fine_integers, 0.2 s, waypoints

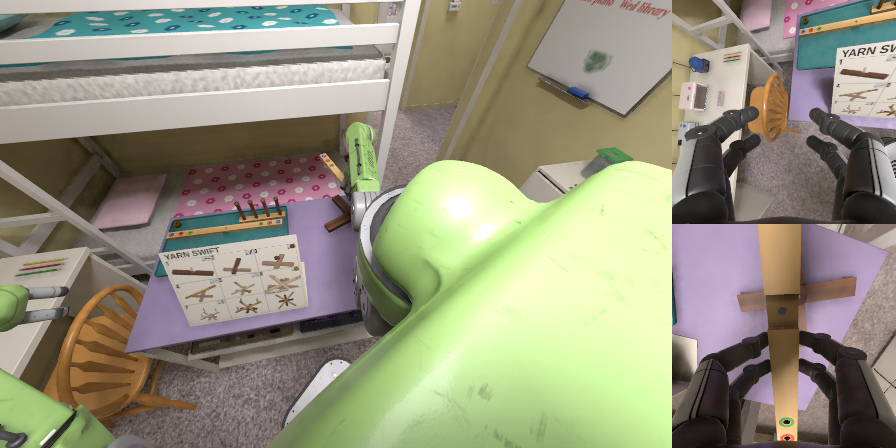R 442 -613 217, 0 0 -100, -39 -92 0, 25, tips 18 -20 146, 18 21 146, -18 21 146, -18 -20 145. L 601 194 448, 57 0 -82, -54 -75 -38, 56, tips 18 36 146, 18 -36 146, -18 -36 146, -18 36 146. Base. Head -50 52. Camera 83 -59 862, 39 -47 -79, -77 -64 0
44240,-61292,21700,-30772,6216,28,2507,1805,-2036,14584,1842,2071,14573,-1842,2095,14560,-1842,-2020,14526,60075,19400,44755,-26292,9916,-8250,5554,1842,3557,14632,1842,-3597,14611,-1842,-3597,14611,-1842,3594,14610,0,0,0,-8761,9078

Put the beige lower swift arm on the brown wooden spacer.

44674,-61361,20578,-30331,8322,-79,1045,1780,877,13174,1842,-2113,12074,-1842,-2012,12164,-1842,1871,12336,59994,19338,44809,-26287,9916,-8255,5578,1842,3565,14629,1842,-3630,14615,-1842,-3630,14615,-1842,3628,14614,-1,13,-3,-8759,9076
